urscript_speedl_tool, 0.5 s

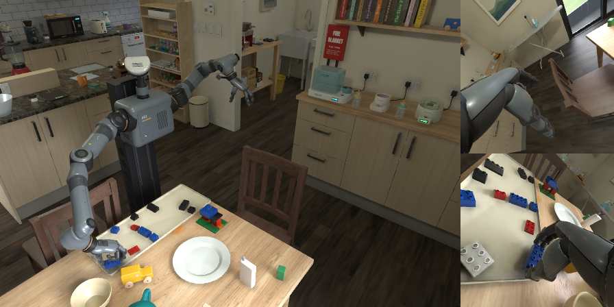R -496 1067 888, 0 100 1, 91 -1 42, 57, tips 16 8 124, 27 81 125, 6 82 124, -13 40 63. L 60 674 1666, 1 100 0, -91 1 42, 96, tips 17 13 122, 29 -106 123, 6 -107 125, -18 -107 121. Base. Camera 1106, 0 52 85, 100 0 0

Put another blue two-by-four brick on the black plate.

speedl(in_tool([0.002, 0.000, -0.037, 0.00, 0.00, 0.00]), a=5) # right
rq_move(143) # right
set_thumb([0.000, 0.000, 0.000]) # right
set_index([0.000, 0.000, 0.000]) # right
set_middle([0.000, 0.000, 0.000]) # right
set_ring([0.000, 0.000, -0.007]) # right
speedl(in_tool([0.000, 0.000, 0.000, 0.00, 0.00, 0.00]), a=5) # left
rq_move(0) # left
set_thumb([0.000, 0.000, 0.000]) # left
set_index([0.000, 0.000, 0.000]) # left
set_middle([0.000, 0.000, 0.000]) # left
set_ring([0.000, 0.000, 0.000]) # left
set_base([0.000, 0.000, 0.000])
